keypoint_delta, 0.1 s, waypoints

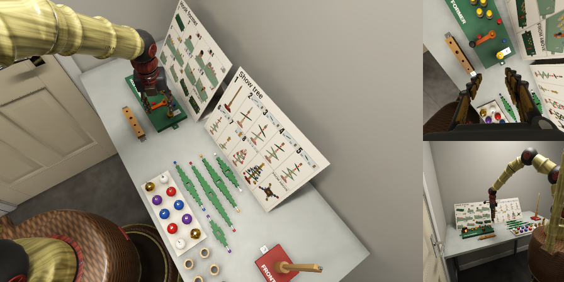R -181 723 505, 0 100 1, 99 0 12, 60. Base. Camera 877, 1 89 46, 100 -1 0

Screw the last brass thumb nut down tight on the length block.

R500493501500500498500501498 B500499500
